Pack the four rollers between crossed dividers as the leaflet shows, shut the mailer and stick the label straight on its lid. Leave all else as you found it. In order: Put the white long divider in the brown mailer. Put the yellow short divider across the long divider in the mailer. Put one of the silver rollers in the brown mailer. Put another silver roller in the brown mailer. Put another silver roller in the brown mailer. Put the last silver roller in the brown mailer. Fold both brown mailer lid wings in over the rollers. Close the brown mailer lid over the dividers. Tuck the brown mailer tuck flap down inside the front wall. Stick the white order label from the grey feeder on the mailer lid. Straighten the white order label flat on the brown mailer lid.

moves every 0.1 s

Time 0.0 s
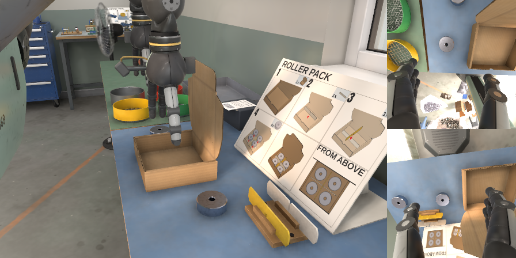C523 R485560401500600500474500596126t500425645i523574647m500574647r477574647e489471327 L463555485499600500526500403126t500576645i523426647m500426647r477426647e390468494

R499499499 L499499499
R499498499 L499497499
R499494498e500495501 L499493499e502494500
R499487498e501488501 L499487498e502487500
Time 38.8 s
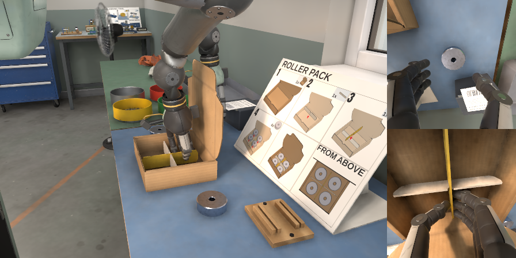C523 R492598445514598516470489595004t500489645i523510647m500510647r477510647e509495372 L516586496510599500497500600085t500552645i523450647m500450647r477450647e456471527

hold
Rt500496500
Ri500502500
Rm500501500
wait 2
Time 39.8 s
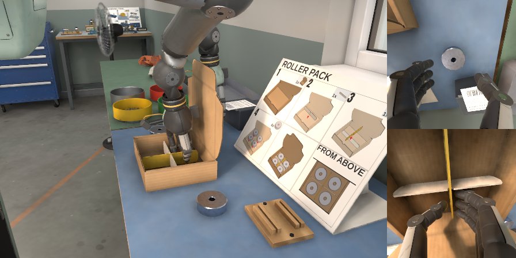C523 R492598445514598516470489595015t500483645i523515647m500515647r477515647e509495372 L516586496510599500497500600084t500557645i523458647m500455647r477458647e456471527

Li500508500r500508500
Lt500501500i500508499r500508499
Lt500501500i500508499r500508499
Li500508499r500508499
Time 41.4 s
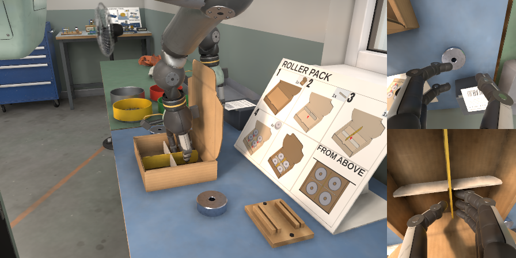C523 R492598445514598516470489595015t500483645i523515647m500515647r477515647e509495372 L516586495510599500497500600086t500559645i523494637m500455647r477494637e456471527

R499493498t500497500i500503500m500503500r500504500 L498506499t500499500i500515491r500515491
R498480497t500493500i500507500m500507500r500507500 L496518498i500515490r500515490
R497471495t500490500i500510500m500510500r500510500 L496527498i500514490r500514490e503526500
R497467490500501500500t500488500i500511500m500511500r500511500 L497530499i500513489r500513489e499531500
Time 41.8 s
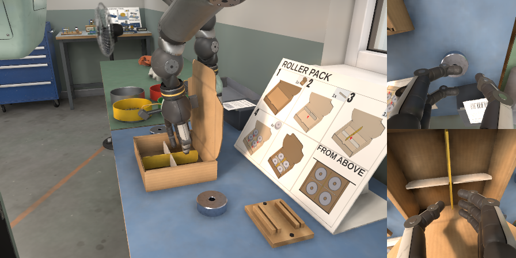C523 R491589443514598516470488595030t500476645i523523647m500523647r477523647e510490370 L515595495510600500497500600085t500558645i523510627m500455647r477510627e457476527

R498472479499507502500t500488500i500512500m500512500r500512500 L497526500500499499500i500509490r500509490e500530500
R499479465499516505500t500488500i500512500m500512500r500512500 L498520499e500524499
R500486455499522506500t500488500i500512500m500512500r500512500 L499513499i500502496r500502496
R502490450499524506500t500487500i500511500m500511500r500511500
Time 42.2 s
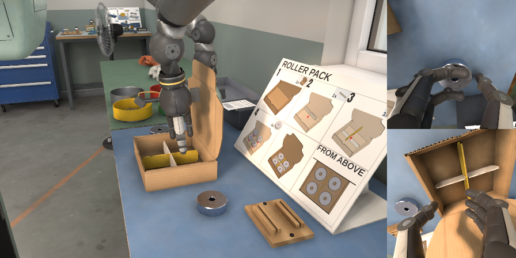C523 R492581427511599512496488599057t500463645i523537647m500537647r477537647e511485357 L515603495511599500496500600085t500558645i523517618m500455647r477517618e457486527

R504493448498525506500t500487500i500511500m500511500r500511500e496494453
R507496449498525506500t500487500i500512500m500512500r500512500e492493454 L499499500
R515498453497526506500
R524502458497528506500
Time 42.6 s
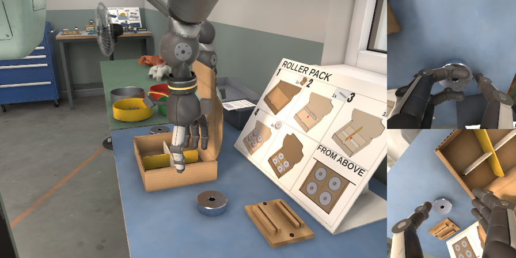C523 R497580405505600506536493593082t500450645i523549647m500549647r477549647e508482336 L515603495511599500496500600085t500558645i523517618m500455647r477517618e456486527

R529506466496527505500
R531508476496524504500
R527507485497519502500
R520505492498512501500
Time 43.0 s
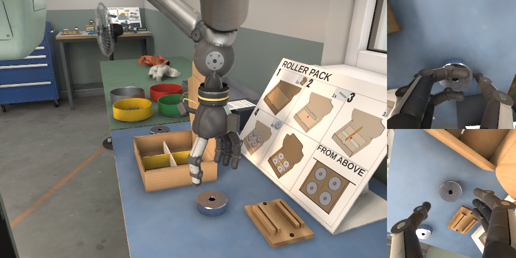C523 R510583395500600501565499576085t500448645i523550647m500550647r477550647e505483327 L515603495511599500496500600085t500558645i523517618m500455647r477517618e456486527

R512503497499507500500
R504501499
hold
hold
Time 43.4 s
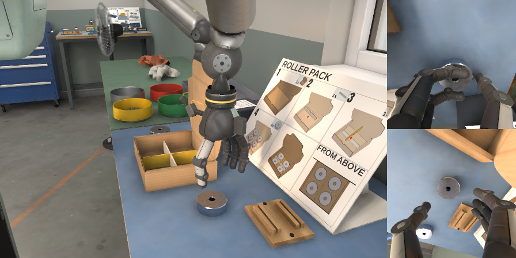C523 R512584395500600500568500573085t500448645i523550647m500550647r477550647e505484327 L515603495511599500496500600085t500558645i523517618m500455647r477517618e456486527

hold
hold
hold
R498499501
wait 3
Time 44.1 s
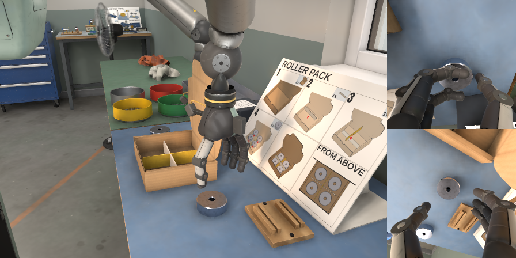C523 R512584395500600500568500573085t500448645i523550647m500550647r477550647e505484328 L515603495511599500496500600085t500558645i523517618m500455647r477517618e456486527

Lt500477500m500515500
Lt500468500m500512502
L499499501m500517499
Lt500470496m500518497
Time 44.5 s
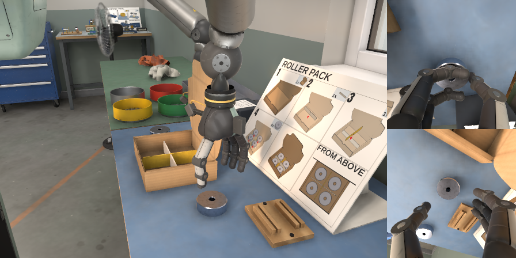C523 R512584395500600500568500574085t500448645i523550647m500550647r477550647e505484328 L515603495511599500496500600062t500540647i523517618m500460648r477517618e456486527

Lt500467492m500520497
Lt500467491
Lt500467490
Lt500468488
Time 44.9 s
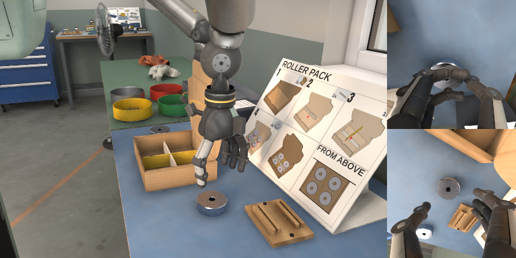C523 R512584395500600500568500574085t500448645i523550647m500550647r477550647e505484328 L515603495511599500496501600061t500530646i523517618m500451648r477517618e456486528

Lt500468487
Lt500468486
hold
hold
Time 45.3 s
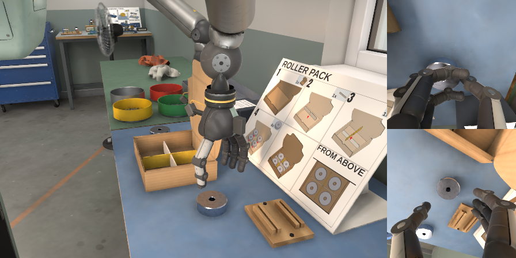C523 R512584395500600500568500573085t500448645i523550647m500550647r477550647e505484328 L515603495511599500496501600061t500523643i523517618m500444647r477517618e456486528

L498487500
L495475502
L488468507500497500500
L478467513500493500500
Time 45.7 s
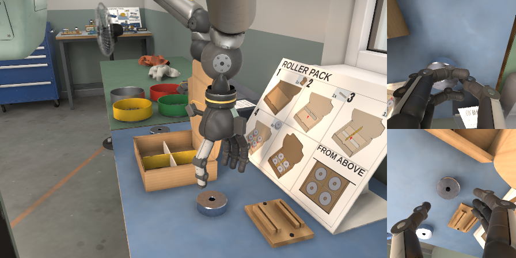C523 R512584395500600500568500573085t500448645i523550647m500550647r477550647e505484327 L511593497510599501493500600061t500521643i523517618m500443648r477517618e453481531

L468474520500491500500
L460482524499488501500
L455486517499486501500e469491524
L453485505500486501500
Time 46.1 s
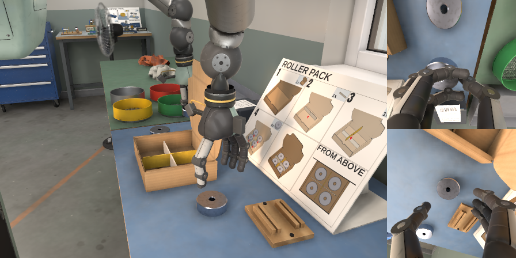C523 R512584395500600500568500573085t500448645i523550647m500550647r477550647e505484327 L493586506510599503474500597061t500521643i523517618m500442647r477517618e440476543

L456485487500486501500
L462486472499485500500
L472488460499484500500
L481491453499484501500e529499480
